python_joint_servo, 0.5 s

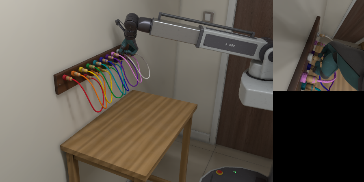R joints -19 100 215 -27 -92 131, 782 162 306, 48 21 -85, -20 -92 -34, 0, tips 17 32 104, 19 59 104, 7 36 86, -8 31 78, -18 32 69. Torso joints 703. Base. Camera 92 1529 784, 37 -83 -42, -91 -41 1
arm.servo_j([-0.338, 1.751, 0.215, -0.471, -1.612, 2.282])
arm.gripper.move(0.000)
arm.move_thumb(0.017, 0.032, 0.104)
arm.move_index(0.019, 0.059, 0.104)
arm.move_middle(0.007, 0.036, 0.086)
arm.move_ring(-0.008, 0.031, 0.078)
arm.move_little(-0.018, 0.032, 0.069)
torso.move(0.703)
base.move(0.000, 0.000, 0.000)

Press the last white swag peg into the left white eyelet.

arm.servo_j([-0.337, 1.751, 0.216, -0.470, -1.611, 2.282])
arm.move_thumb(0.019, 0.049, 0.096)
arm.move_index(0.022, 0.045, 0.095)
arm.move_middle(0.007, 0.033, 0.078)
arm.move_ring(-0.008, 0.029, 0.071)
arm.move_little(-0.016, 0.031, 0.062)
